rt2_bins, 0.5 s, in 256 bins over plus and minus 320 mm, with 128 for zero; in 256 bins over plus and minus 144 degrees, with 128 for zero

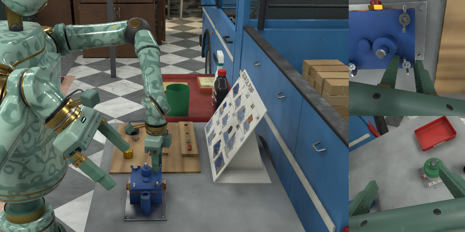R 352 -431 345, 68 -2 -73, -15 -98 -12, 110. L 429 25 70, 1 0 -100, 25 97 1, 28. Base. Camera 438 -1152 763, 3 91 -40, 100 -3 1

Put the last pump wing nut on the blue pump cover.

0 128 128 128 128 128 128 0 128 128 133 128 128 128 190 128 128 128
